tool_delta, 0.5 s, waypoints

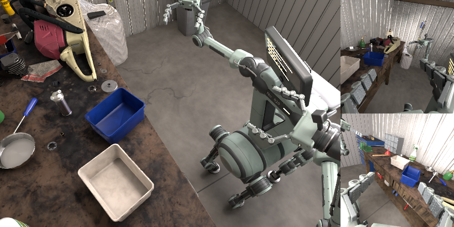R 45 598 834, -28 30 -91, -95 2 30, 116. L 260 554 406, -70 18 69, 59 -39 70, 116. Camera 880, 1 82 57, 100 -1 0

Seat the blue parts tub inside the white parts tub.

R518500495 L517507497
